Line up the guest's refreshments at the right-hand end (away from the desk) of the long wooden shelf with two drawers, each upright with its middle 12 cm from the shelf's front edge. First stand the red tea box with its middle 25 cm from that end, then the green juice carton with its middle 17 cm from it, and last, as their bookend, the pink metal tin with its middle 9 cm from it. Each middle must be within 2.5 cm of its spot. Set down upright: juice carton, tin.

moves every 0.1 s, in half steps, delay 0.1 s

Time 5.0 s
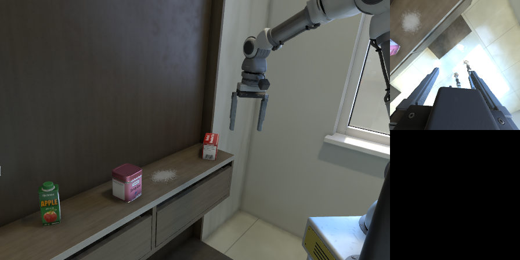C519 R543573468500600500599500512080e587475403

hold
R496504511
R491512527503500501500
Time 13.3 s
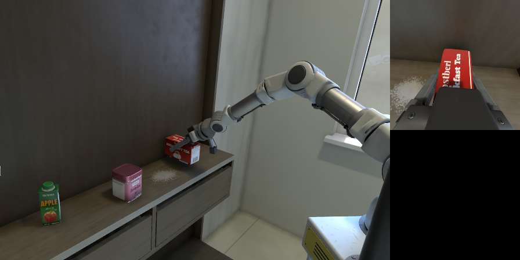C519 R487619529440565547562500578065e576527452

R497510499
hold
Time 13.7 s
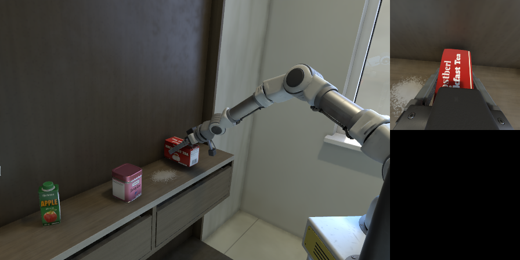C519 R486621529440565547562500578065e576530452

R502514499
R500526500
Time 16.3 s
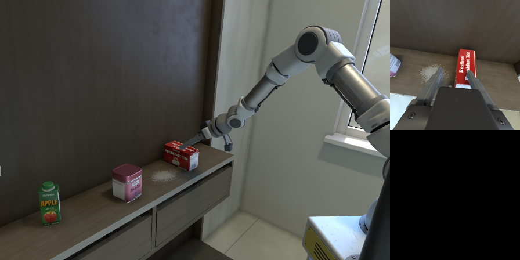C519 R494606507435563542554500584062e574504436

R419490405502466504500
R418492406502464504500e488506497
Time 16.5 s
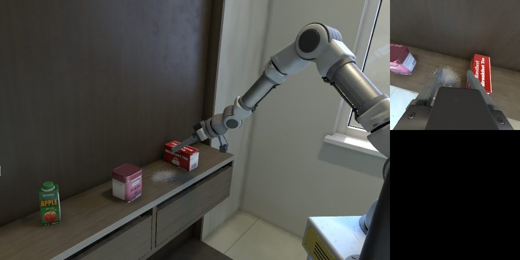C519 R487605497430562535544500590062e573502435

R418494406500466504500
R417494405500466504500
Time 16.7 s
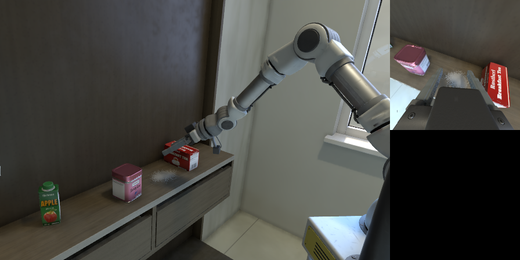C519 R478604487425561526532499595062e572503434

R418492406501464506500
R419490408501464506500
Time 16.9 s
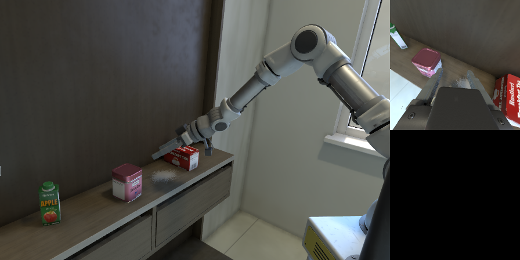C519 R469603477422560517521500598062e570504434

R418490406500464504500
R417490405500466504500
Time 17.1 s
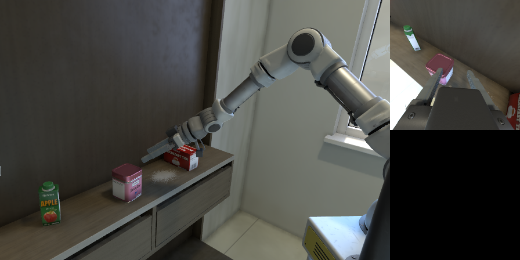C519 R461602468419558507508500600062e568506435

R420492407500466504500
R420494407500466504500
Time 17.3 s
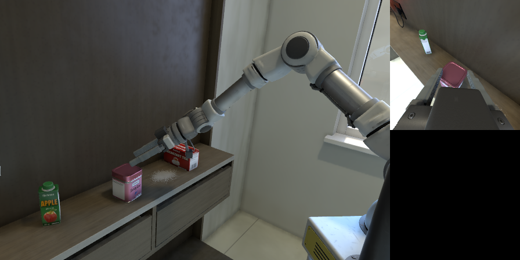C519 R452601458418557497496500600062e564508434

R420494407500464504500
R417496409498466505500
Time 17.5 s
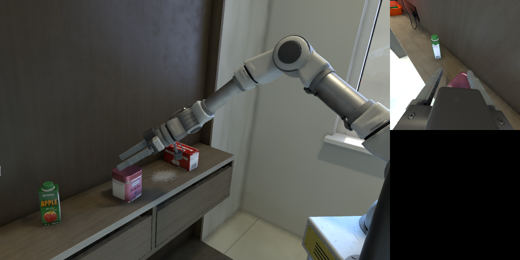C519 R444601448418556486483500599062e559511432

R418498413498468505500
R422502424499476503500
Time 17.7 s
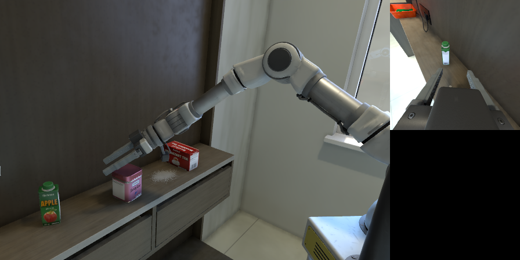C519 R435600439419554476471500596062e552515428

R428506437499486503500
R444508458
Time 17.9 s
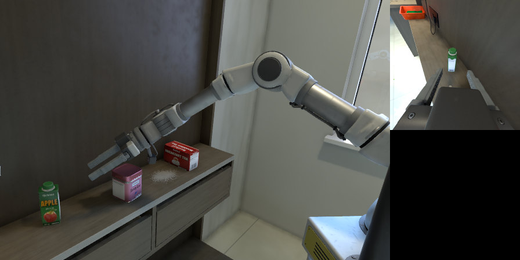C519 R427601431421553469463500593062e546520424

R465508477
R482504491500500500500
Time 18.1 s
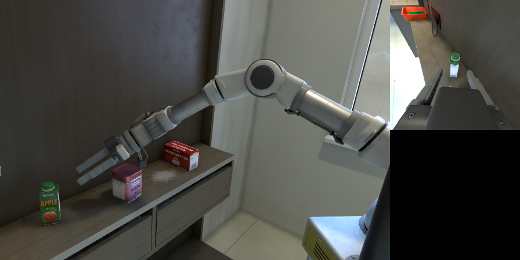C519 R422602427421553468462500593062e541524421

R492504497
hold
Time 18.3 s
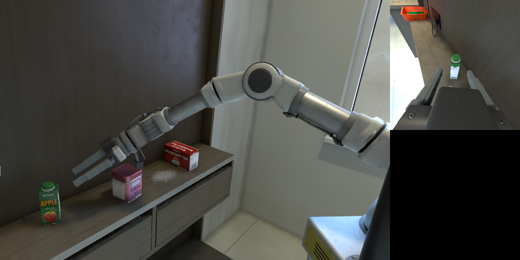C519 R420602427422553468462500593062e540526420

hold
R500500500
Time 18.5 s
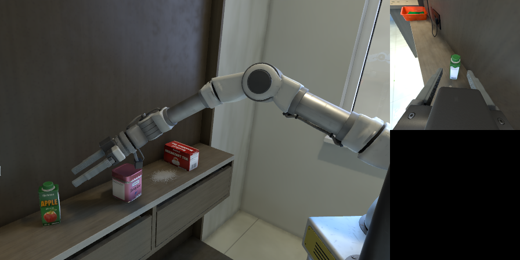C519 R420602427422553468462500593062e539527420

hold
R497500499
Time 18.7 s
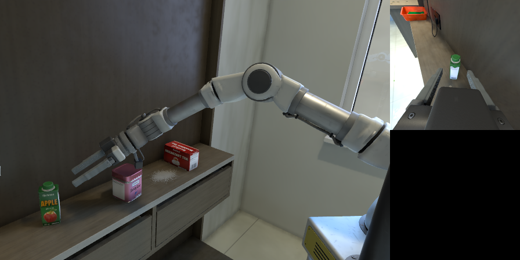C519 R420602427422553468462500593062e539527420

R487506495
R472512489
